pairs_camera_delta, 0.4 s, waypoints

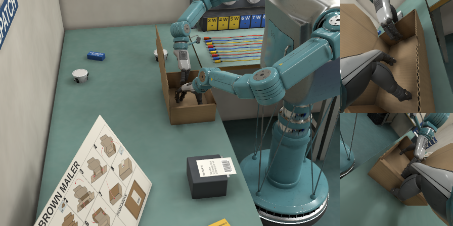R 58 -141 1809, -7 78 62, 11 62 -78, 3, tips 14 37 122, 17 55 122, 5 56 122. L 83 -30 1690, -2 80 60, 69 45 -57, 96, tips 15 10 122, 21 -106 124, 4 -107 125. Base. Camera 1753, -1 -81 -59

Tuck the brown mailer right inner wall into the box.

R: position x=-1 y=+12 z=+9 rotation rx=+5.6 ry=-0.1 rz=+0.1 grip=-3 thumb thumb_x=+6 thumb_y=+32 thumb_z=-16 index index_x=+3 index_y=-17 index_z=-8 middle middle_x=+0 middle_y=-8 middle_z=-3 | L: position x=+3 y=+13 z=+6 rotation rx=-0.8 ry=+0.6 rz=-1.4 grip=-9 thumb thumb_x=+3 thumb_y=-2 thumb_z=+1 index index_x=+0 index_y=+0 index_z=+0 middle middle_x=+0 middle_y=+8 middle_z=+2 | base forward=+0 left=+0 turn_left=+0.0
